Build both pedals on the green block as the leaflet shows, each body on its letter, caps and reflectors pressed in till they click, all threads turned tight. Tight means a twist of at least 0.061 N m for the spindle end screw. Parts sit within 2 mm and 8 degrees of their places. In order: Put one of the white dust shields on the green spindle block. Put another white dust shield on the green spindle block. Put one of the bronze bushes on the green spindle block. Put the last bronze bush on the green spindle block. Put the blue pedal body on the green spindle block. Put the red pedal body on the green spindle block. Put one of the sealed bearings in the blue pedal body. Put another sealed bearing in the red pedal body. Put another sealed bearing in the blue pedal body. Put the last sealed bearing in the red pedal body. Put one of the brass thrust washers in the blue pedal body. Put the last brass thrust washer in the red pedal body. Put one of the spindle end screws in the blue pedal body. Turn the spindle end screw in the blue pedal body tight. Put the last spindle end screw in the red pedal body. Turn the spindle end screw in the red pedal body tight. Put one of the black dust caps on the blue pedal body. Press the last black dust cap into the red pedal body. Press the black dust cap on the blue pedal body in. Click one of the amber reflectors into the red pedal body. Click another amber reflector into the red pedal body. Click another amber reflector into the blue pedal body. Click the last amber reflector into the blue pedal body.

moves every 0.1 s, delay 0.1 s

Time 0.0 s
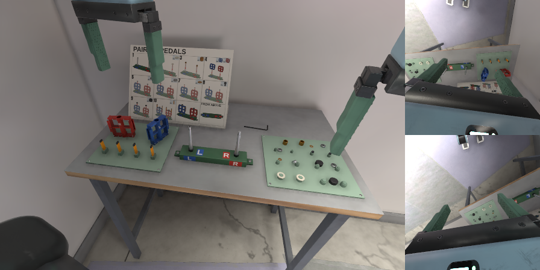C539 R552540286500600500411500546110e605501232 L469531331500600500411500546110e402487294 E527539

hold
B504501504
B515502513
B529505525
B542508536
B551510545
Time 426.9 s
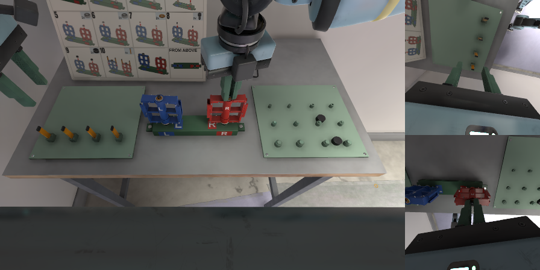C560 R514581321500600500599500516007e585512296 L419571315499600500500500400045e365530262 E500560

R499500499500559500500
R498500499500559500500e496487496
R498500499500559501500
R498500499500559501500
R498500499499556501500e493487496
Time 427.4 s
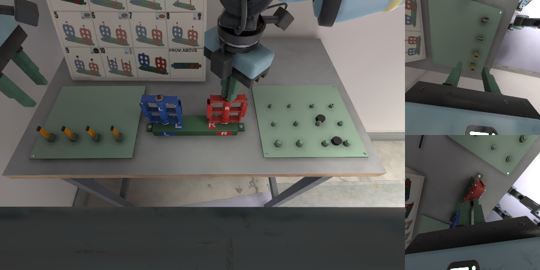C560 R514581321500600501558501419007e583506294 L419571315499600500500500400045e365530262 E500560

R498500499499543500500
R498500499500529500500
R498500499500522501500
R498500499500520501500
R498501498499519501500e492488495
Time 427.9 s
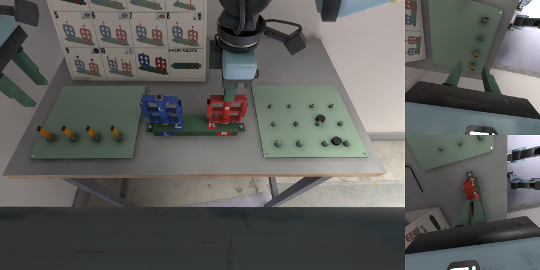C560 R514581321500600501496501400007e581501293 L419571315499600500500500400045e365530262 E500560

R498501498499517500500e481472488
R498501499500510500500
R498500499500503500500e492491496
hold
hold
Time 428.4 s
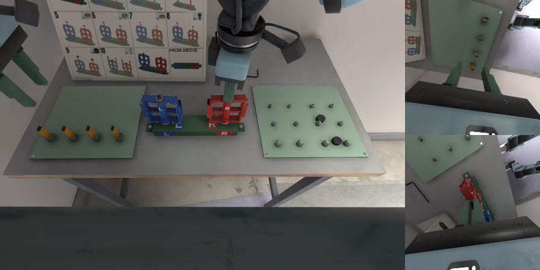C560 R514581321501600501475501403007e576493289 L419571315499600500500500400045e365530262 E500560

R500500500500500500500
hold
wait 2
R499500499500475501510e512515507
R498500499500450501507
R498500499500441500500
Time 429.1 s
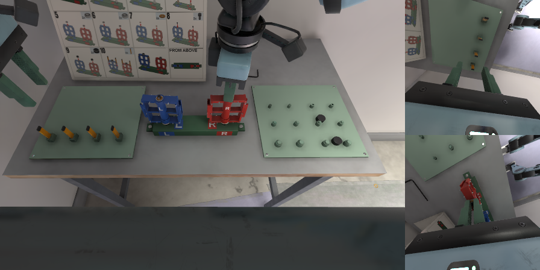C560 R514581321501600501489501401007e578495290 L419571315499600500500500400045e365530262 E500560

R500500500500441499500
R500500500500441500500
R501500501500441500500
R501500500500441500500
R500500500500441500500e505510503
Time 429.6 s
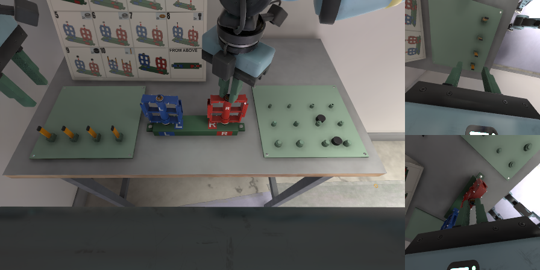C560 R513581321500600500584500446014e583504294 L419571315499600500500500400045e365530262 E500560

R500500500500441500500
R500500500501441500500
R500500500500442500500
R500500500500442500500e502510503
R500500500500441500500
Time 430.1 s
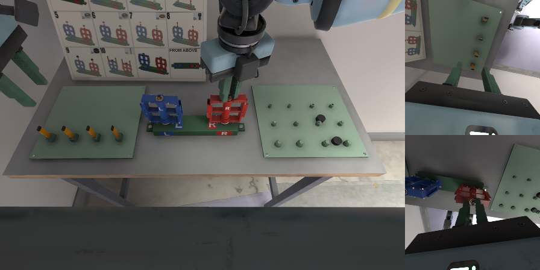C560 R513581321500600500587500550014e585511296 L419571315499600500500500400045e365530262 E500560

R500500500501441500500
R500500500500441500500e502508502
R500500500500441500500
R500500500500441500500
R500501500500442500500e501509502
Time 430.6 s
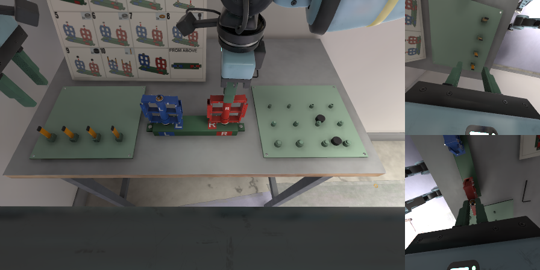C560 R513581321500600500494500600014e587516297 L419572315499600500500500400045e365530262 E500560

R500501501500442499500
R500500500501441500500
R500499500500441500500e500504501
R501500500500441500500
R500500500500441500500
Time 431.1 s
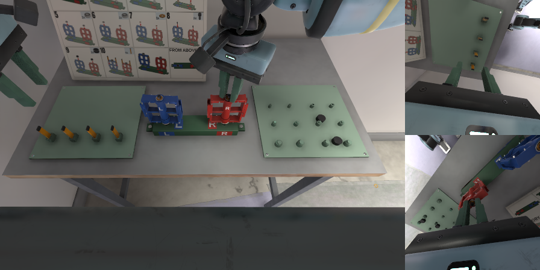C560 R513581321500600500408500540014e587520298 L419571315499600500500500400045e365530262 E500560

R500501500500449500486
R500500500500490500500
R499500500500535500500e498493499
R499500500500556500500
R499500500500559500500
